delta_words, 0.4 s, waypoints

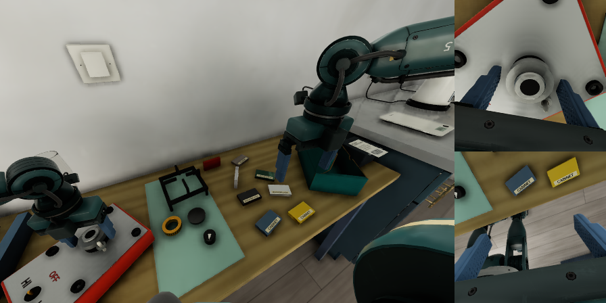R 169 233 269, 0 100 0, 94 0 33, 110. L -343 408 209, 0 100 0, 97 0 25, 75. Base. Camera 493, 0 57 82, 100 0 0

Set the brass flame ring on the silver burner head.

R right 0 L right 10 up 36 away 5 cw 1 B500500500
